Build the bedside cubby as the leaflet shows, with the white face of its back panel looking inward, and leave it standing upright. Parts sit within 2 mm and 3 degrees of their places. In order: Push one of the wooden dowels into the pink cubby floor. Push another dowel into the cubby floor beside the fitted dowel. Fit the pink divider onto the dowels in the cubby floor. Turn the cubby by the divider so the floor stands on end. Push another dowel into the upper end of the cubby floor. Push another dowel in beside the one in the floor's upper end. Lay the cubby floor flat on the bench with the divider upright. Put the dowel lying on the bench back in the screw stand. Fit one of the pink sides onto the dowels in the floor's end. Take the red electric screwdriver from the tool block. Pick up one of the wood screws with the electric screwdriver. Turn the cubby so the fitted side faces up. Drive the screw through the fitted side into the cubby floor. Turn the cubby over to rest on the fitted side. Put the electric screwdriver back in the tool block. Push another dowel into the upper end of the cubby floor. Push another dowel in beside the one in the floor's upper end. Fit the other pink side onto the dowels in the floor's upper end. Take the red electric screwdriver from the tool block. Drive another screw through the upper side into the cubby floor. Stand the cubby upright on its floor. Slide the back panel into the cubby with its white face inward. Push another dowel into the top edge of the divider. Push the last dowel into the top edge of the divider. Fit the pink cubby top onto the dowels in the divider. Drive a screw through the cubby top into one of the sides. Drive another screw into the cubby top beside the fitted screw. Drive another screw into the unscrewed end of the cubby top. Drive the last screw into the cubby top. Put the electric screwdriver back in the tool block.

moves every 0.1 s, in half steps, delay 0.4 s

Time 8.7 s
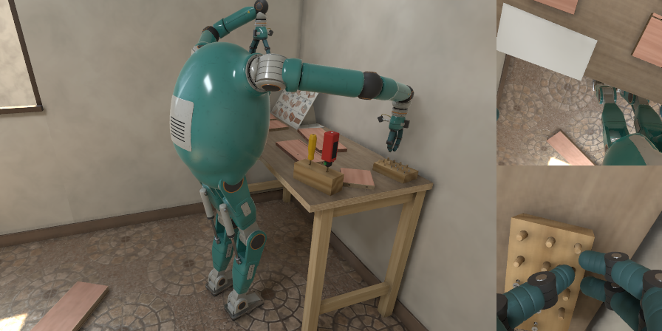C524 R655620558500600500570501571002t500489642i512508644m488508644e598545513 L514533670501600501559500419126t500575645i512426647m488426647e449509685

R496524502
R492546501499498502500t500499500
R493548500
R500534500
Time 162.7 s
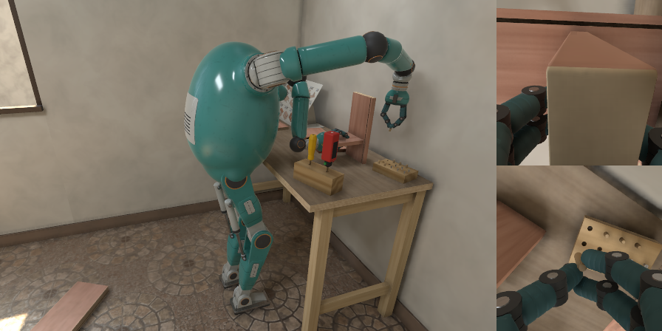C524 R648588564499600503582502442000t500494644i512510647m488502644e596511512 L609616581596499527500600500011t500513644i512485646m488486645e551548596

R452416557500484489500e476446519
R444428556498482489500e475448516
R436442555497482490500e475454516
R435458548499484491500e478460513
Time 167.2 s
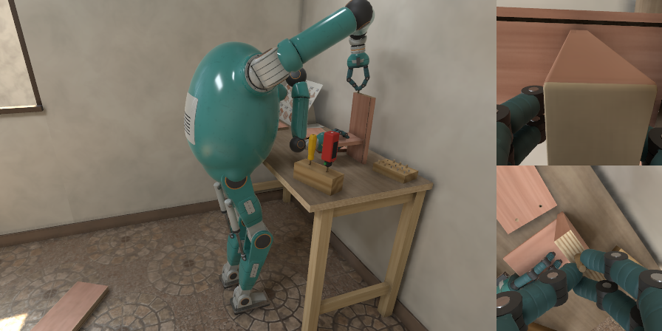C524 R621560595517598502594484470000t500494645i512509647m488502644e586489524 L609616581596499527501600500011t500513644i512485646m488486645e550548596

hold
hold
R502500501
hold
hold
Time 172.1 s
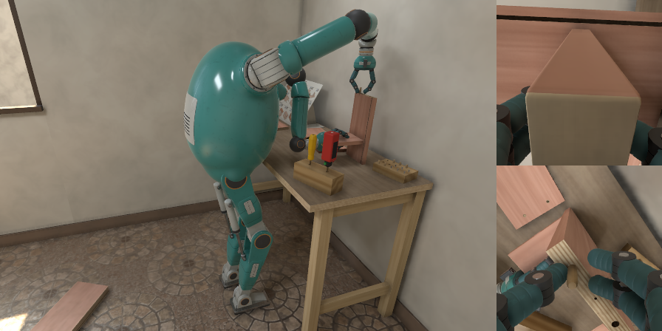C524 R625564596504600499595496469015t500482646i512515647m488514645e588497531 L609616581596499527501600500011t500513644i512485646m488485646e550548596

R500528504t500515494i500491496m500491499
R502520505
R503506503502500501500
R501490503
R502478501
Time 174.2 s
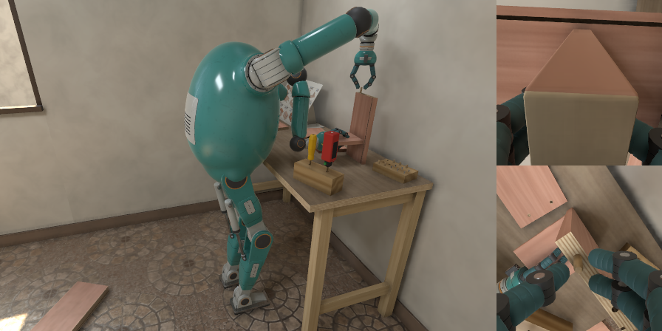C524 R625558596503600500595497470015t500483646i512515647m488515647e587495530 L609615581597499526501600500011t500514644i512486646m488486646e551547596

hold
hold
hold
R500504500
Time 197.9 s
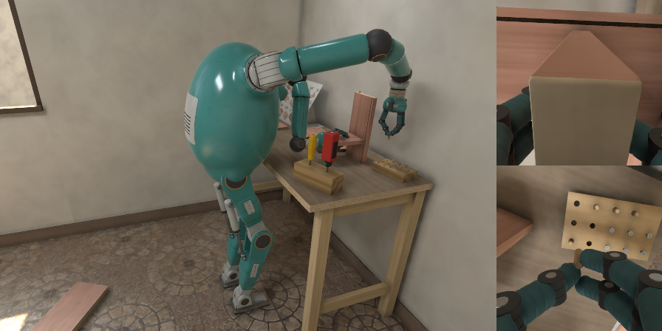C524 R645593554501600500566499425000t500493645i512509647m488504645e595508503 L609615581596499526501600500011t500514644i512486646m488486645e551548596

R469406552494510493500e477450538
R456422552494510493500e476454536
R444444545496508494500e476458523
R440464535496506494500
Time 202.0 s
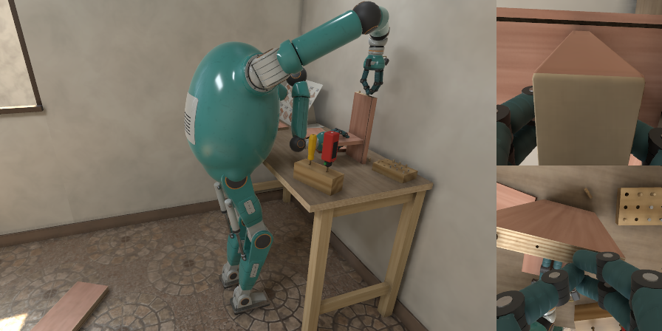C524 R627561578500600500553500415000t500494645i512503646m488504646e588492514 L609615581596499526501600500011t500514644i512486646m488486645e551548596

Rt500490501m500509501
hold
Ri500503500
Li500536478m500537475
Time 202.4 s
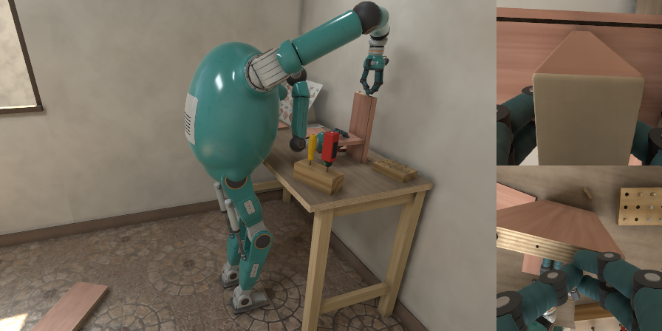C524 R627561578500600500553500415000t500492645i512506646m488507646e588492514 L609615581596499526501600500011t500514644i512486646m488486645e551548596

hold
hold
R500476500
R502452501501500498500
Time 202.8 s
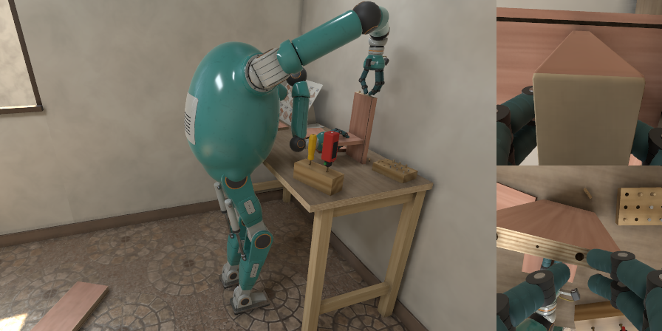C524 R627561578500600500553500415014t500484645i512514647m488515647e588492514 L609615581596499526501600500011t500514644i512486646m488486645e551548596

R512436507506500485500
R524432516509502471500
R532430523512504462500
R534434524513504460500e473460487
R531442520512502464500e476466491
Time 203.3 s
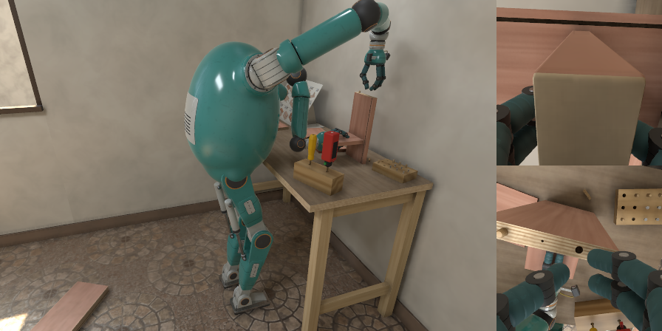C524 R628553579505600502553499415014t500484645i512515647m488515647e587489513 L609615581596499526501600500011t500514644i512486646m488486645e551548596

R528450517512502468500e483476489
R523460513509502476500e486482492
R515474510506500483500
R508484507504500489500
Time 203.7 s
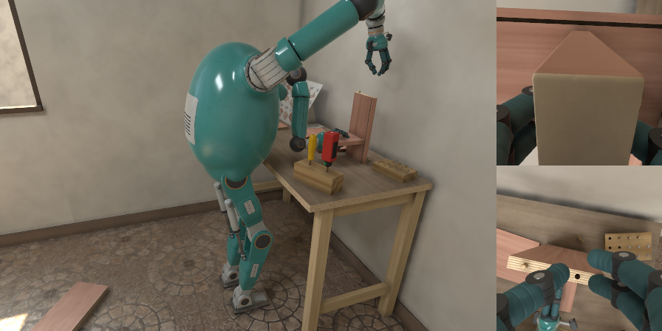C524 R636538584532594510550492414014t500484645i512515647m488515647e582481511 L609615581596499526501600500011t500514644i512486646m488486645e551548596

hold
hold
hold
hold
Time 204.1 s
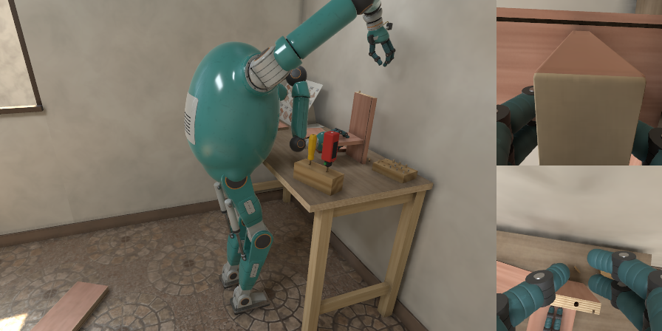C524 R640532586545588515548490413014t500484645i512515647m488515647e579478510 L609615581596499526501600500011t500514644i512486646m488486645e551548596

R506530483499498508500
R516562465497494514500
R522584453497492518500
R522592448498490521500e527544468
R521598446498490521500
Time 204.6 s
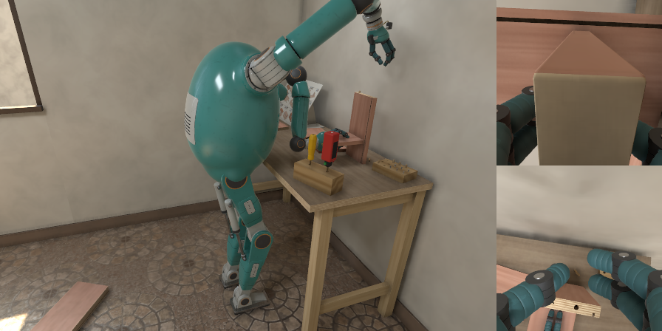C524 R640534585544589515549491413014t500484646i512515647m488515647e580479509 L609615581596499526501600500011t500514644i512486646m488486645e551548596

R518600447499490519500
R516600448497490518500
R512602451497490518500
R507602453495490518500e520550488
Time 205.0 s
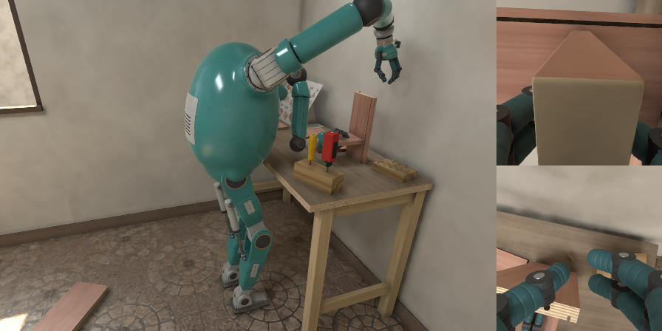C524 R645557572527595516556498418014t500484646i512515647m488515647e587489502 L609615581596499526501600500011t500514644i512486646m488486645e551548596

R500604455494490515500e516546493
R492606460493490512500e515548495
R486606465491492512500e515550499
R479608471489492511500e515548506
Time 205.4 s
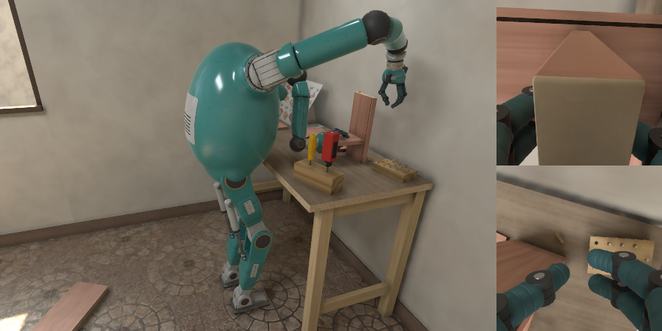C524 R647579562513598515563504422014t500484646i512515647m488515647e592502497 L609615581596499526501600500011t500514644i512486646m488486645e551548596

R474604477488490508500
R474590484487490506500
R477576487488494504500
R482560491491496501500
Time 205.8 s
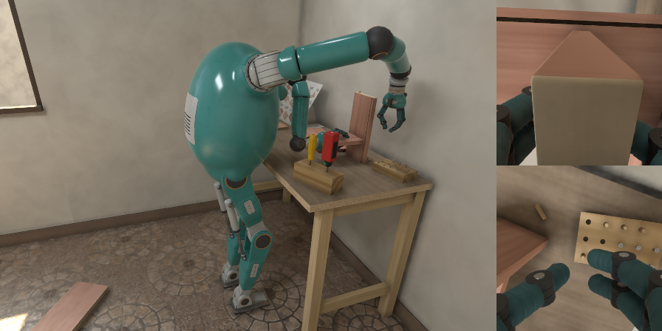C524 R643603554503600508567504426014t500484646i512515647m488515647e595512497 L609615581596499526501600500011t500514644i512486646m488486645e551548596

R486544492495496502500
R493524495
hold
hold
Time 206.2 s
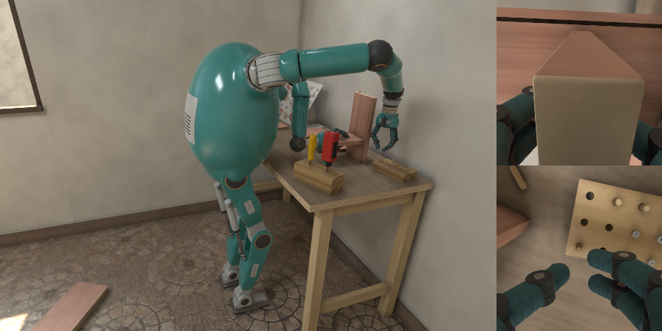C524 R638618551500600501571500429014t500484646i512515647m488515647e597520500 L609615581596499526501600500011t500514644i512486646m488486645e551548596

hold
hold
R500522500e502508511
R500542500498500499500
R500544500
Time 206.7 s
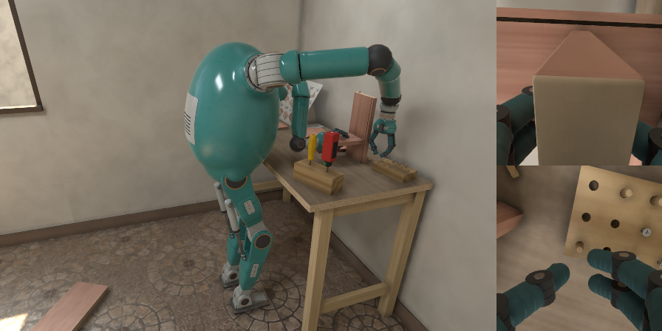C524 R637621551499600500572501430014t500484646i512515647m488515647e597522501 L609615581596499526501600500011t500514644i512486646m488486645e551548596

R501534498
R502518501
hold
hold
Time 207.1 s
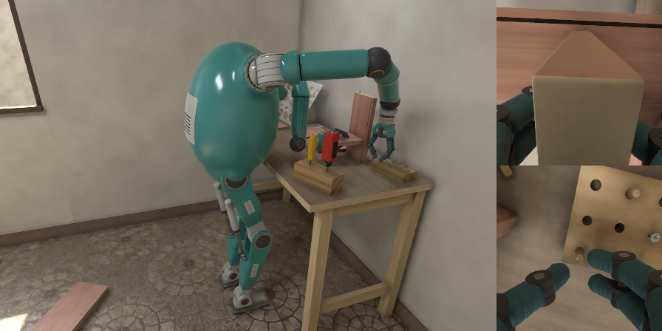C524 R637627551499600499572500430014t500484646i512515647m488515647e598526503 L609615581596499526501600500011t500514644i512486646m488486645e551548596

hold
hold
R500500500t500505500i500495500m500495500
hold
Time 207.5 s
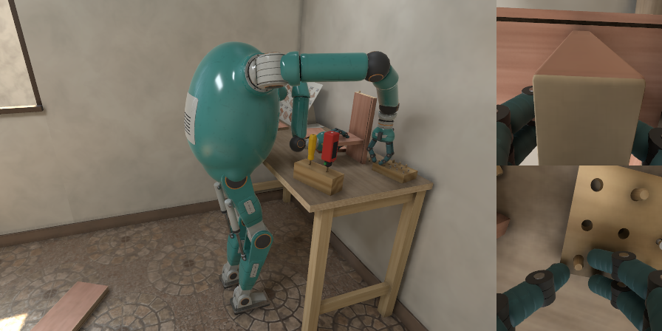C524 R638630551500600499572500430014t500484645i512514647m488515647e598528504 L609615581596499526501600500011t500514644i512486646m488486645e551548596

R500498500t500505500i500495500m500495500
Rt500505500i500495500m500495500
Rt500505500i500495500m500495500
Rt500501500i500499500m500497500
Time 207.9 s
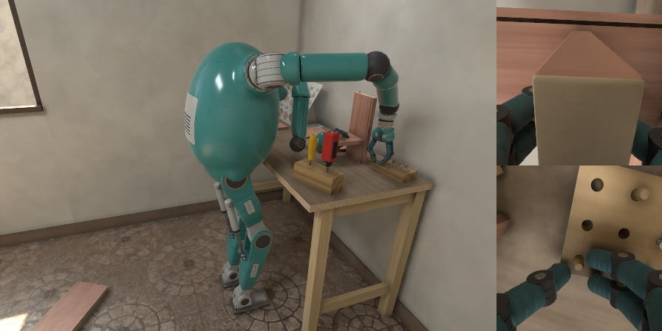C524 R638630551500600499572500430008t500487645i512512647m488512647e598527504 L609615581596499526501600500011t500514644i512486646m488486645e551548596

Rt500503498i500497498m500498499
Rt500506497i500494497m500497498
Rt500507496m500496497
Rt500511495i500490496m500494497
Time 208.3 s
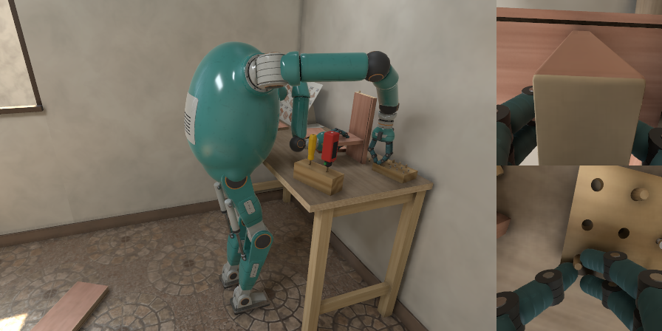C524 R638629551500600499572500430000t500490646i512509648m488507647e598527504 L609615581596499526501600500011t500514644i512486646m488486645e551548596

R500498500t500512494i500488494m500493496
R500496500i500487494m500494497
Ri500486494
R499498502
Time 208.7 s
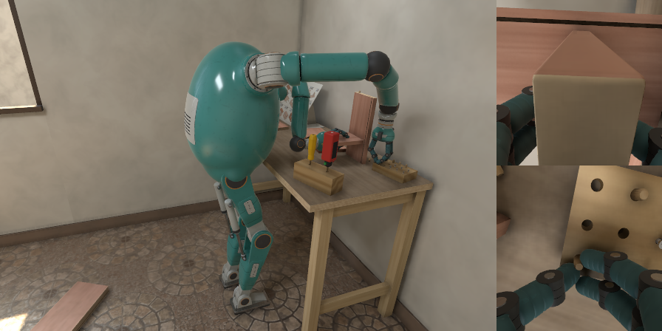C524 R638629551500600499572500430000t500492644i512509647m488503644e598527504 L609615581596499526501600500011t500514644i512486646m488486645e551548596

hold
hold
R500500500
hold
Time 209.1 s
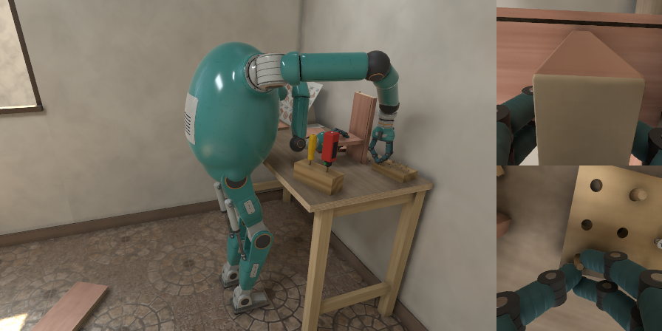C524 R638629551500600499572500430000t500493644i512509647m488501643e598527504 L609615581596499526501600500011t500514644i512486646m488486645e551548596

hold
R500498500
R500494500
R500490500
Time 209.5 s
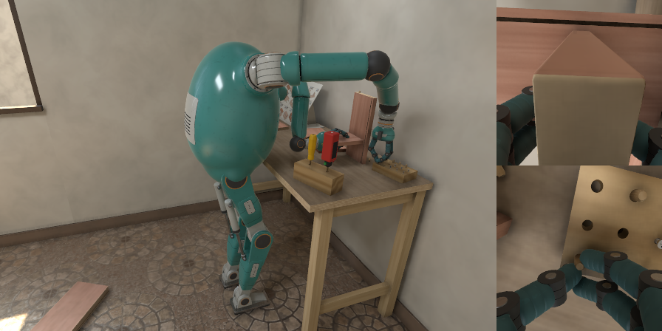C524 R638629551500600499572500430000t500493644i512509647m488501643e598527504 L609615581596499526501600500011t500514644i512486646m488486645e551548596

R500488500
R500488500
R500488500
R500492500
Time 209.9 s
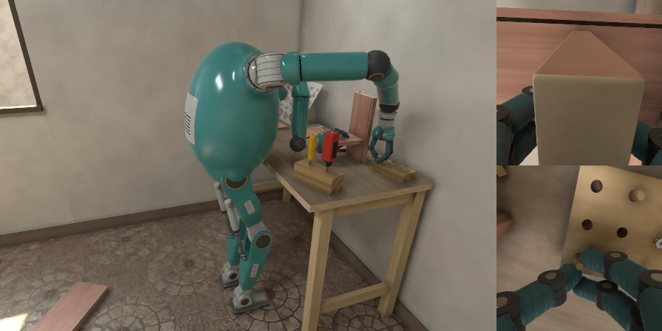C524 R638628551500600499572500430000t500493644i512509647m488501643e598526504 L609615581596499526501600500011t500514644i512486646m488486645e551548596

hold
hold
R500480500
R498458499
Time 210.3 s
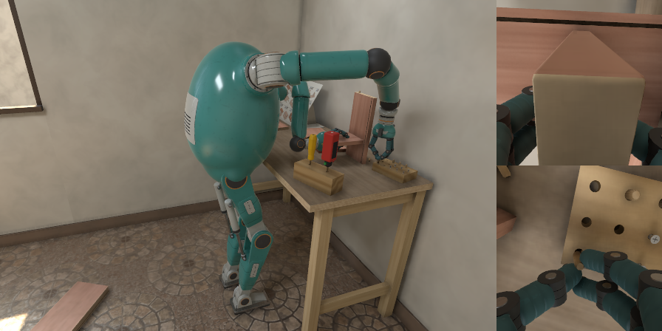C524 R638625551500600500572500430000t500493644i512509647m488501643e598525503 L609615581596499526501600500011t500514644i512486646m488486645e551548596

R498434499503502499500
R497418497503504499500t500510496i500485493e489444479
R495398496501506498500
R494390500501508498500
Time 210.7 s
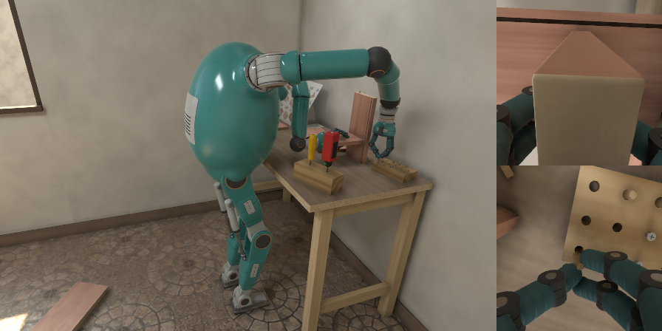C524 R638621551500600500572500430000t500493644i512509647m488501643e597522502 L609615581596499526501600500011t500514644i512486646m488486645e551547596

R492386503501508498500
R492386505499506497500e476440489
R489386511497506497500e475440497
R487386518498508495500e477444504
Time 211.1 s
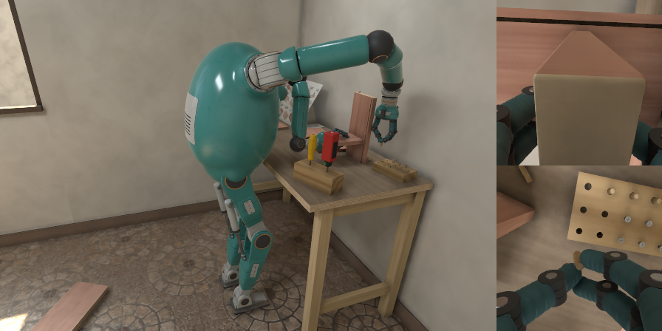C524 R637596551502600501568499426000t500493644i512509647m488501643e594509496 L609615581596499526501600500011t500514644i512486646m488486645e551548596

R484394526496510494500e480450514 Lt500460472m500537476
R482394536494510493500e479450526
R478406552494510493500e483454545
R475422565494510493500
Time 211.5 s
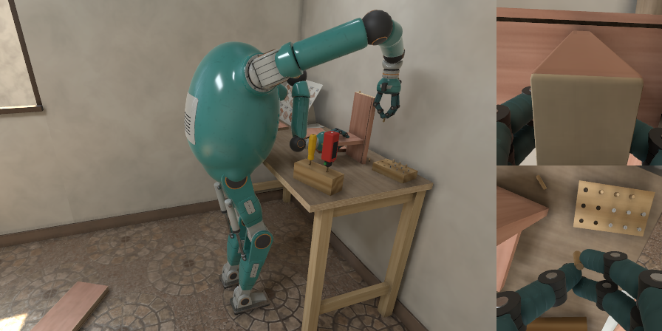C524 R635574553505600500564496423000t500493644i512509647m488501643e589496494 L609615581596499526501600500011t500514644i512486646m488486645e551548596

R473456571495508496500
R476486572497508497500
R481504559497506497500
R485510544498504499500
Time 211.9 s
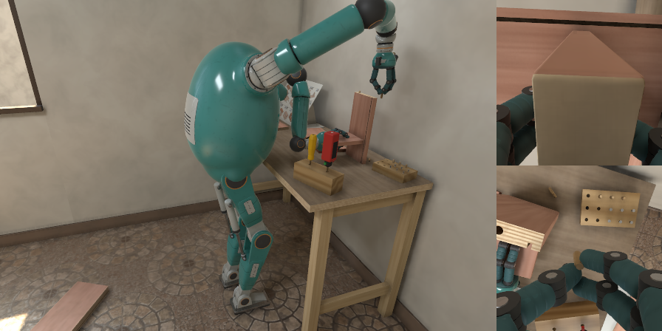C524 R630554564510599495558490419000t500493644i512509647m488501643e585486503 L609615581596499526501600500011t500514644i512486646m488486645e551548596

R493506523
hold
R500500500
hold
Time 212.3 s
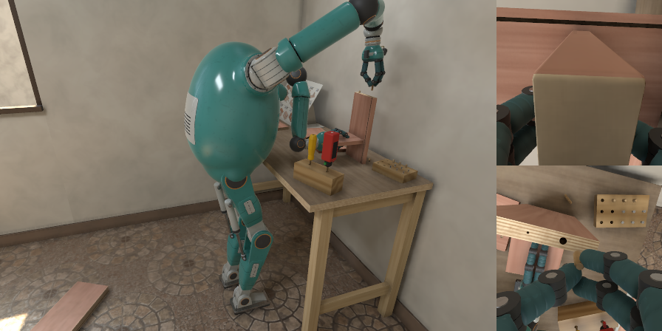C524 R626553577512599492553487417000t500493644i512509647m488501643e585486514 L609615581596499526501600500011t500514644i512486646m488486645e551548596

hold
R504512500502500501500
R506522500503500503500
R506522502e504506501
R504514501502500501500
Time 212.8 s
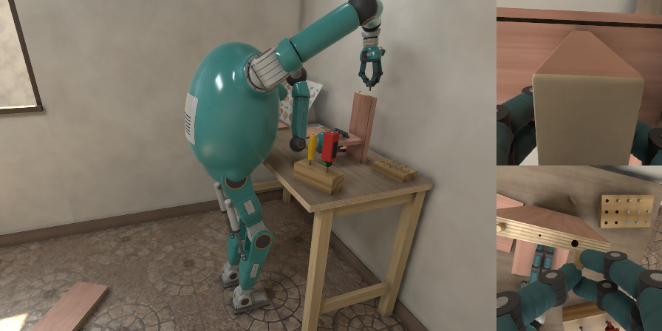C524 R626553578512599492553487416000t500493644i512509647m488501643e585486515 L609615581596499526501600500011t500514644i512486646m488486645e551548596

R500508500
Ri500484492m500495498
R500500500
hold
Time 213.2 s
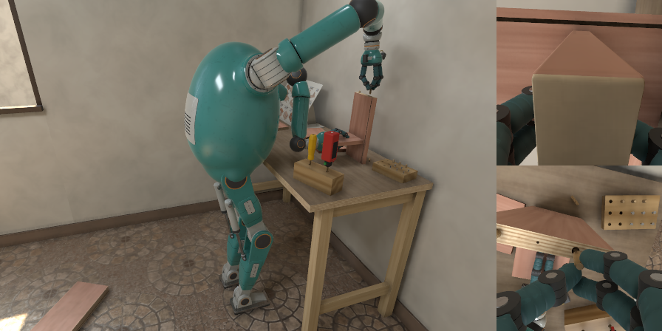C524 R627558578510599494554490416000t500493644i512509647m488501643e586488515 L609615581596499526501600500011t500514644i512486646m488486645e551548596

hold
hold
R501502503
hold
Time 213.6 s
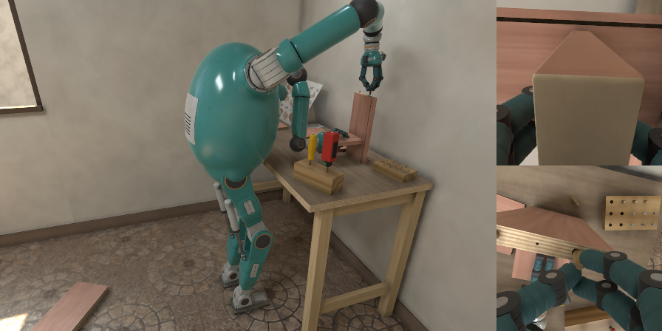C524 R627558578510599494554490416000t500493645i512508646m488501644e586488515 L609615581596499526501600500011t500514644i512486646m488486645e551548596

R500502500
hold
R500502500
R500504500
R498504499
hold
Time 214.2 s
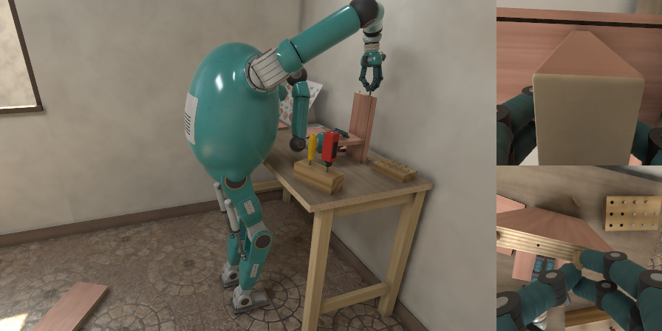C524 R627558578510599494554490416000t500493645i512508646m488501644e586488516 L609615581596499526501600500011t500514644i512486646m488486645e551548596

R500502500
R500502500
R500502500
R500502500
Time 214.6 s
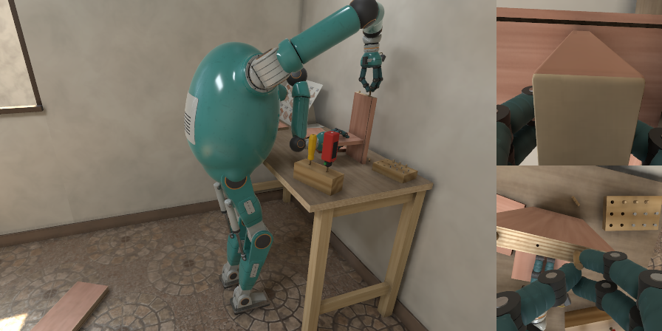C524 R627559578510599494554490416000t500493645i512508646m488501644e586488515 L609615581596499526501600500011t500514644i512486646m488486645e551548596

R500504500
hold
R500502500
R500502500
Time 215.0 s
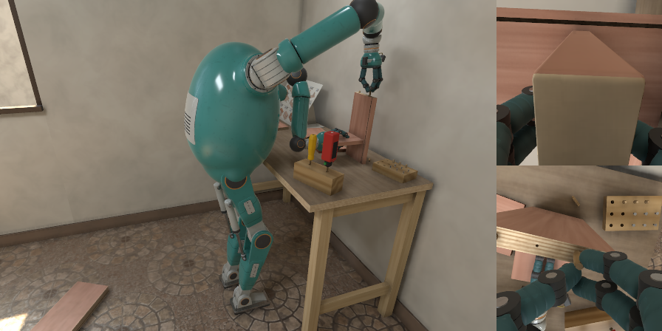C524 R627559578510599494554490416000t500493645i512508646m488501644e586488515 L609615581596499526501600500011t500514644i512486646m488486645e551548596

R500504500
hold
R500504500
hold
